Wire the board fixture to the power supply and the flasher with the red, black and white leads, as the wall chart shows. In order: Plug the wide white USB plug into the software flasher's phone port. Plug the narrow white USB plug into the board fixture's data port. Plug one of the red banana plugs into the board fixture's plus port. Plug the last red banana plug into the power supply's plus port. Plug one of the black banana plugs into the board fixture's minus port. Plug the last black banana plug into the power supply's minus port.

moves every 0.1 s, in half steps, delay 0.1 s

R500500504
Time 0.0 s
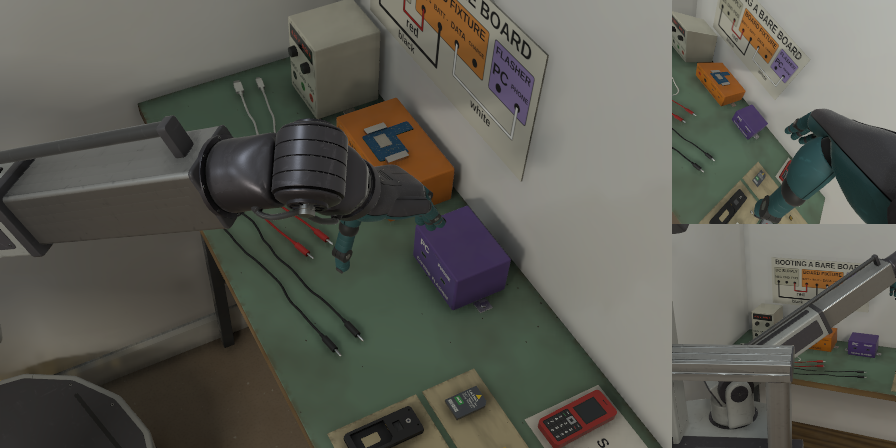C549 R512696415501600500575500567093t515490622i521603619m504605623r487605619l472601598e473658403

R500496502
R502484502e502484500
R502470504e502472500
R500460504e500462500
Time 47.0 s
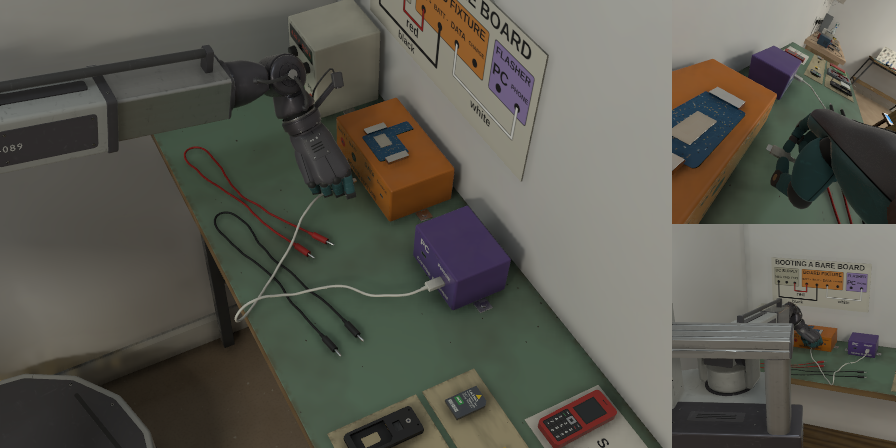C549 R503779513520597515542506409000t518536604i519559604m507533570r492529564l483531557e456726517

R508508503t501501499i501496498l501500501
R504504502t500501499i500497498m500500502r500501500l501500503
Ri501497498m500500504r500501502l501500504
R502502500m500500505r500501502l501500504
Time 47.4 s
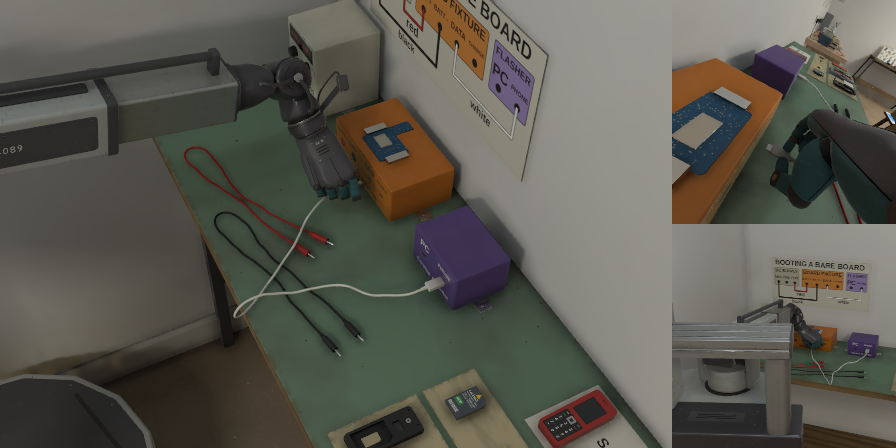C549 R504780513520597515542506409000t518536604i519559604m507533572r492529565l483531558e457727518

Rr500500502l501500504
hold
R502500502i500495498
R506500506t500503498i500494497m500500499r499500497l501500500
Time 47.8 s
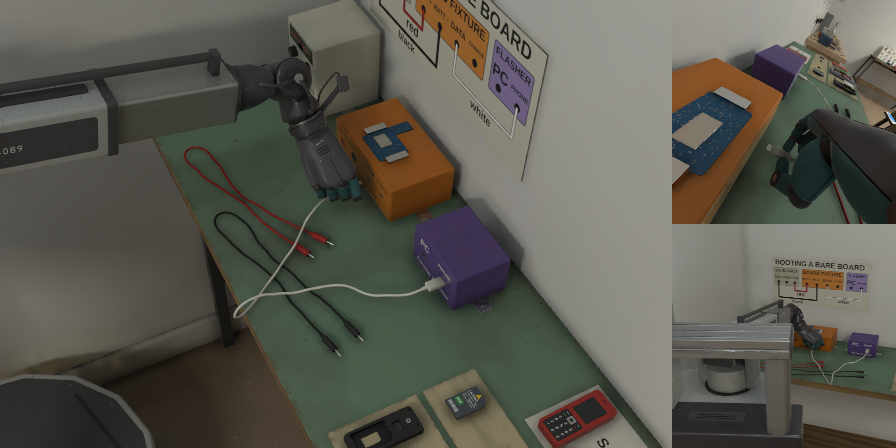C549 R504780513520597515542506409000t518536604i519559604m507533575r492529569l483531561e457727518

R513500509i501494497m500500497l501500498
R515500509m500500496r500500496
R515500507r500500496l500500498
R510500505m500500497r500500496
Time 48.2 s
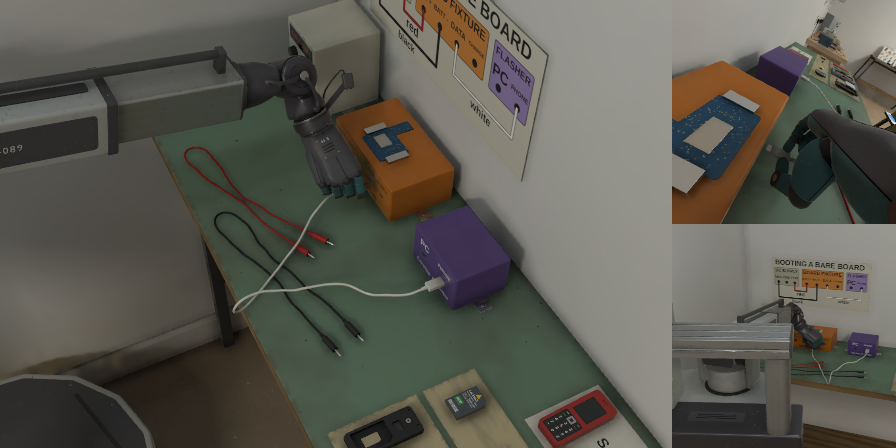C549 R507780515520597515542506409000t518536604i519558604m507533572r492529566l483530559e459727519

R508500503
R506500504
R506502502t501504497l501501500
R506502502t501505496i501493496
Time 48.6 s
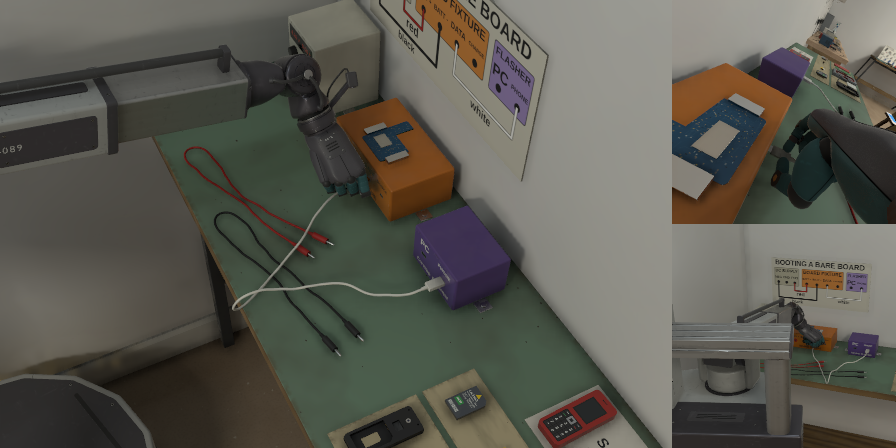C549 R508780515520597515542506409000t517536604i519558604m507533570r492529564l482530557e461727520

Rt502507496
Rt502507496i502491495
Rt502508495i502490494
Rt503511493i503488492
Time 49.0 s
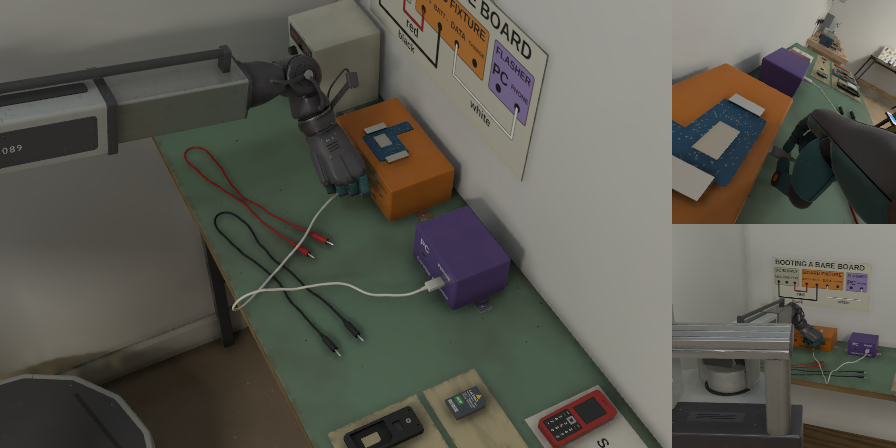C549 R508780515520597515542506409000t517536604i519558603m507533570r492529564l483531557e461727520

R504500504t503514492i503486491
R506502504i503486491
R508502505498502500500t503516491i503485491
R510502505
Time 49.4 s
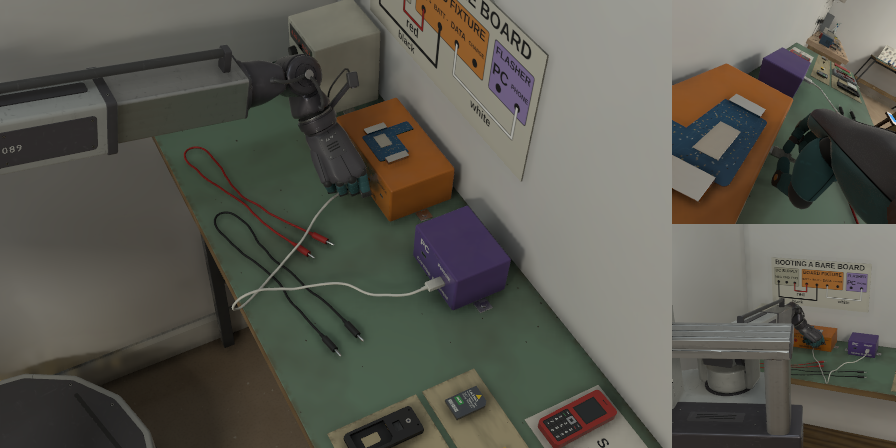C549 R508780515520597515542505409000t517537604i519557603m507533570r492529564l483531557e461727520

R510502505500502500500
R511502507
R513504507500502500500
R513504507
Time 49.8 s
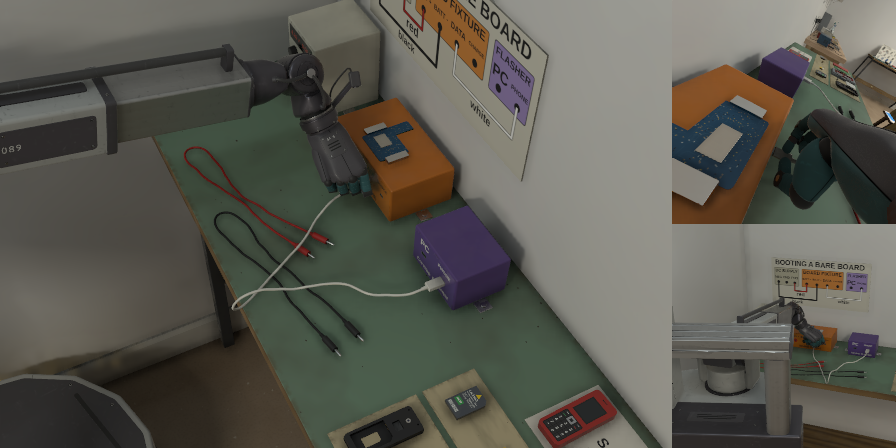C549 R509780516521597515540505409000t514537604i519557604m507533570r492529564l483531557e462727521

R513502507
hold
R511500507t508515490i503485488
hold
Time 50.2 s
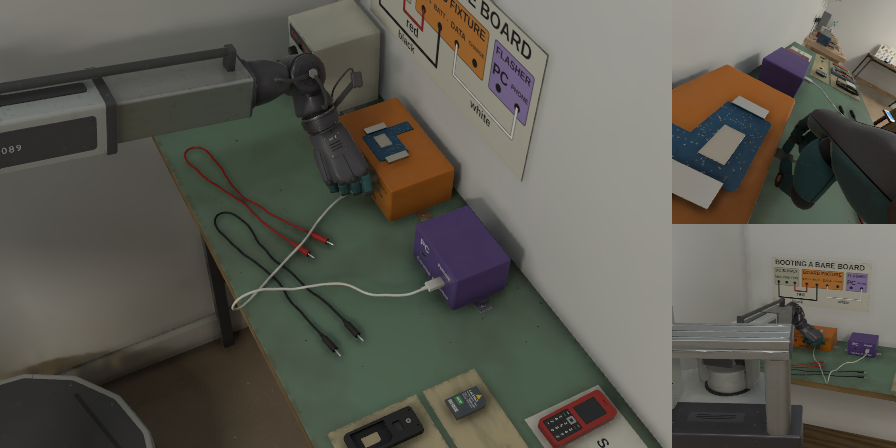C549 R510781516521597515540505408000t514538603i519558604m507533570r492529564l483531557e463728521

hold
R502500502
R496500498
hold
R500502498
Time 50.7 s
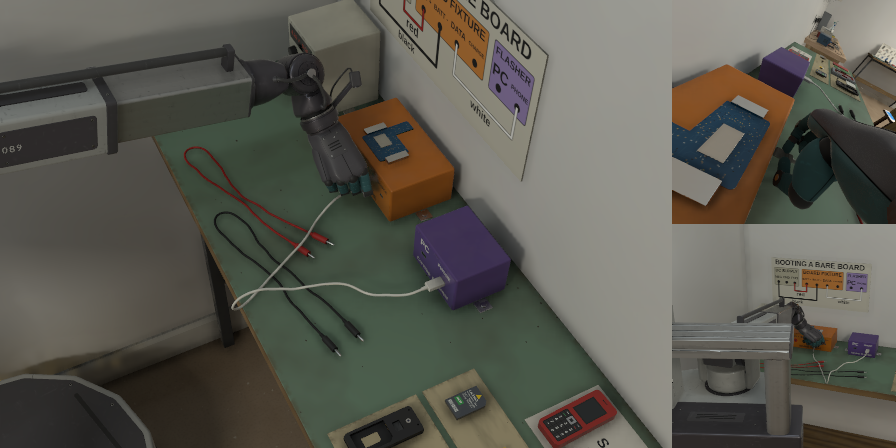C549 R509781516521597515540505408000t516537604i519558604m507533570r492529564l483531557e462727521

hold
Rt504516490i502487491
hold
R504500502i502489494
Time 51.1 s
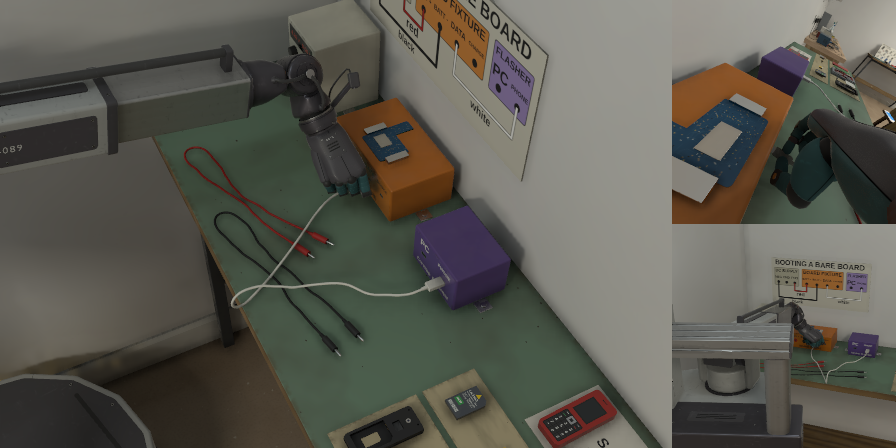C549 R508781515521597515540505408000t519537605i520555601m507533570r492529564l483531557e462727521

Rt503514490i501491495
R502498500t503512491i501494497
R498498496t503511492i501495498
R491500493t502510492i500496498
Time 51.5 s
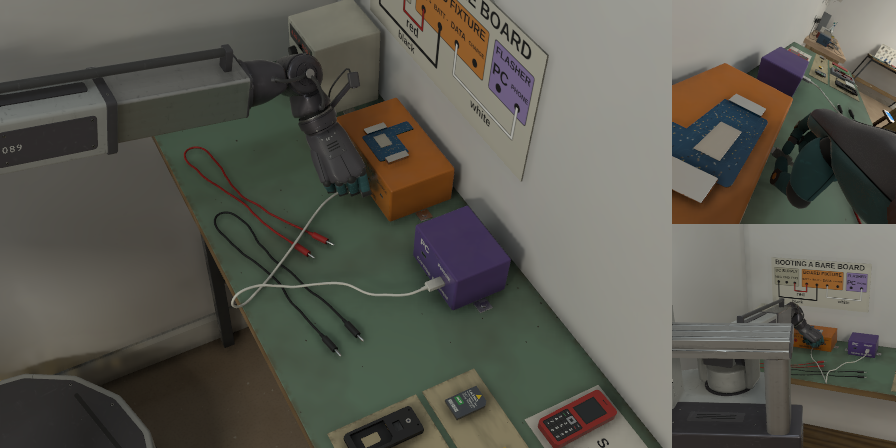C549 R508781515521597515540505408000t519536606i520554602m507533570r492529564l483531557e462727521

R483500489t500507494i499498499l501500500
R471500486500492504500t499504496i499501501
R458500481500484506500m500500502l501500502
R446502474501478508500t499504496m500500503r500500501l501500503
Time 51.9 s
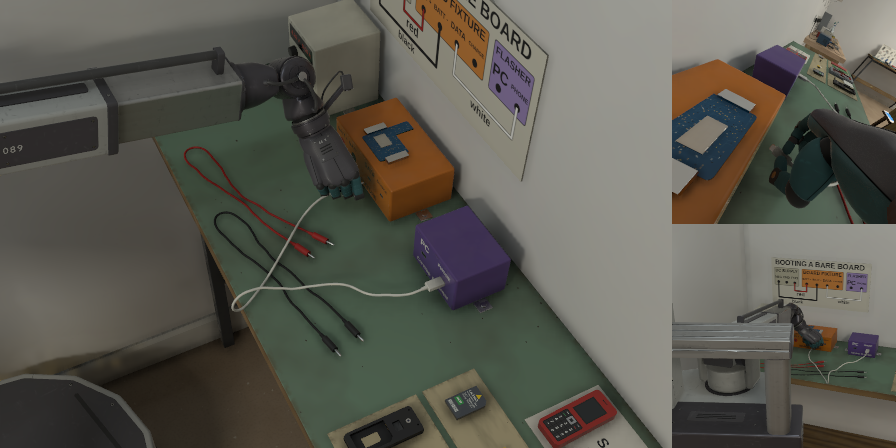C549 R504780513519597515542506409000t520537605i520555602m507533570r492529564l483531556e458727518

R438502471501474508500m500500503l501500504
R435504469501472508500t499504496i500497499l501500502
R435506469501472510500t500505496m500500499r499500498
R436506471501474510500t500506495i501496498l501500499
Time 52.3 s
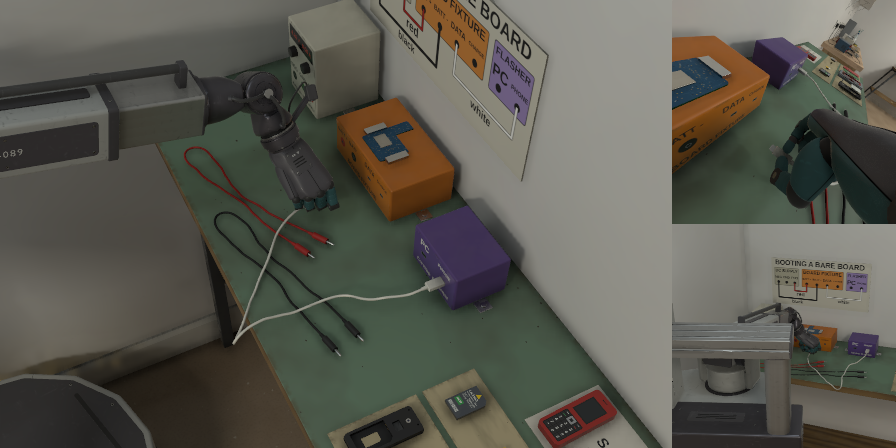C549 R491781507511598518558509419000t519537605i519557603m507533573r492529566l483531559e444726508

R442506474501476508500i501495498m500500498
R454506479500480506500m500500498
R471504486498486506500t500507495r500500498
R483504491498492504500
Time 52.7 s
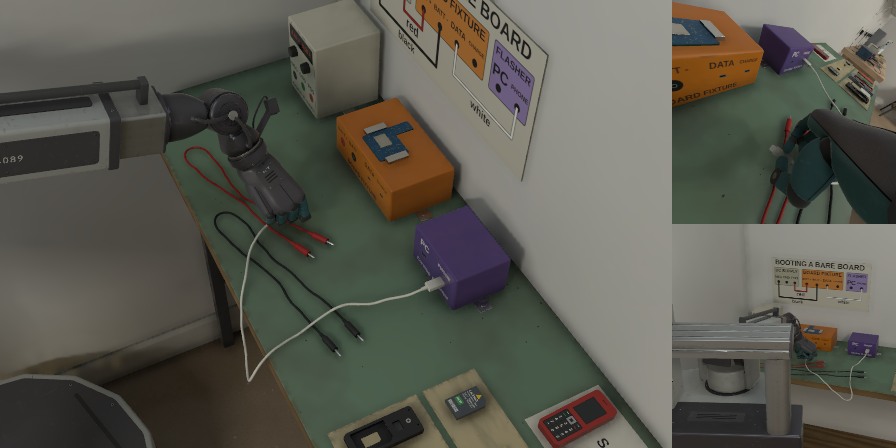C549 R477782502502598520571513431000t519537605i519557603m507533571r492529565l483531557e432725498

R490502495500496502500t500505496i500498500
R494500498500498502500t500503497i500499500m500500501
Rm499500503r499501500l501500503
R502502500m499500504r499501502l501500504
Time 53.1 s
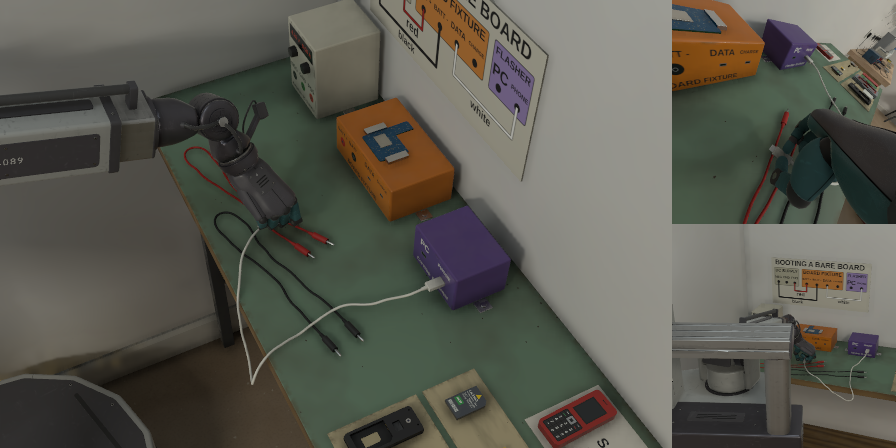C549 R474783500499598519574514434000t519537605i519557603m507533570r492529564l483531557e429725496

Rm500500504
hold
hold
R500510500m500501502r499500500l501500502
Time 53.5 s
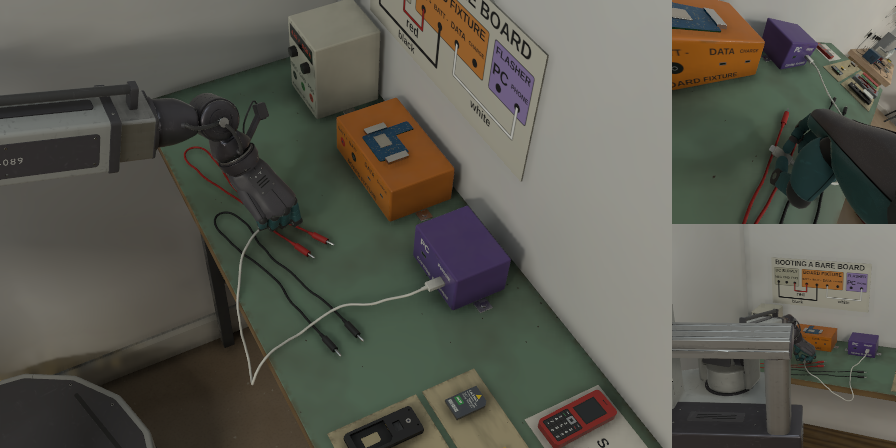C549 R474783500499598519574514434000t519537604i519558603m507533575r492530568l483531560e429725496

R498520502
R498522502498500498500
R500516500498500496500
R502510500498498496500
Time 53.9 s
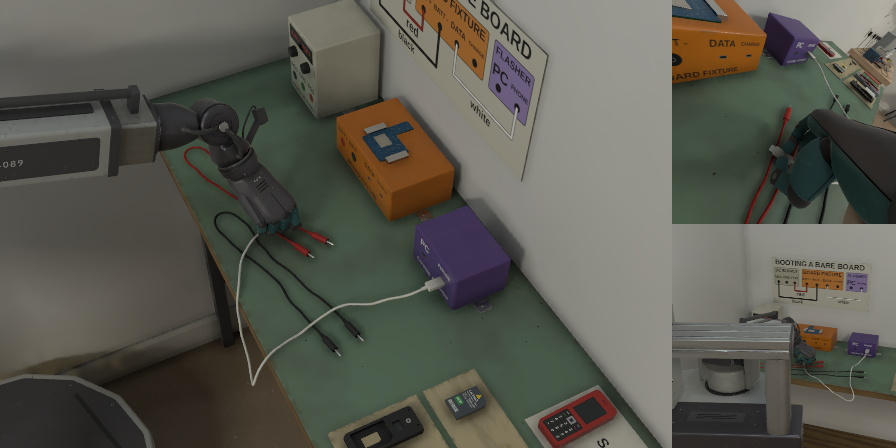C549 R474787500500598518574513434000t519537604i519558603m507533576r491530569l483530561e428728496

R502506500498500496500t499502498r500500499l500500501
Rt500501499i500499500r500500499
R500504502502500498500t500499500i500501500r500500499l501500500
R500504500504500494500r499500500l501500500
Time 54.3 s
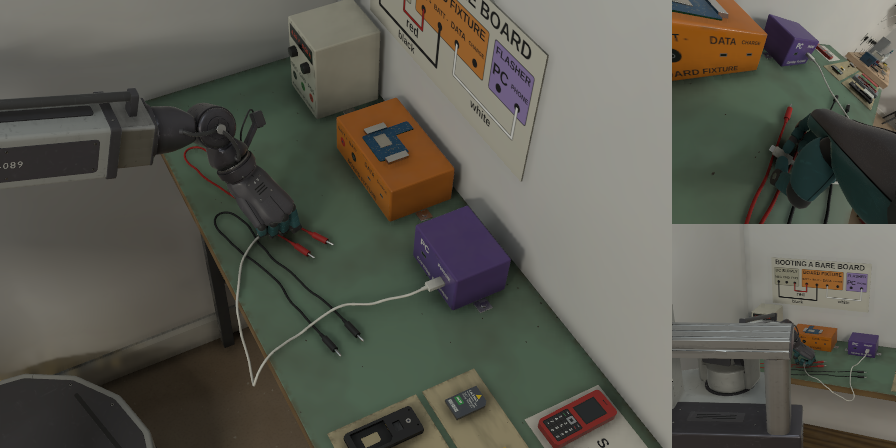C549 R474788500502598518575510434000t519537604i519558603m507533576r492530569l482530561e427729497

R500502498505500492500t500499500i500501500r499500500
R500506496505502490500t500498500i500502501r499500500
R498508494505502490500t500497500i499503501r500500499
R498510496505500492500t500497501i499503501
